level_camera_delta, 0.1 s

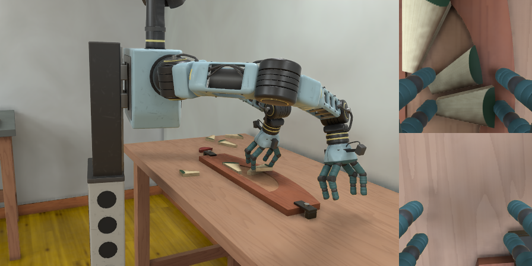R 408 375 961, 13 95 -30, -92 1 -38, 80, tips 19 -48 131, 19 48 131, -19 48 131, -19 -48 131. L 227 393 1278, -15 94 31, 90 0 44, 56, tips 19 36 131, 19 -36 131, -19 -36 131, -19 37 131. Base. Camera 453, 1 22 97, 100 -3 0

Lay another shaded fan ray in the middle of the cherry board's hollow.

R500500500500500500499t500500500i500500500m500500500r500499500 L497508499500501500501t500500500i500500500m500514498r500485498
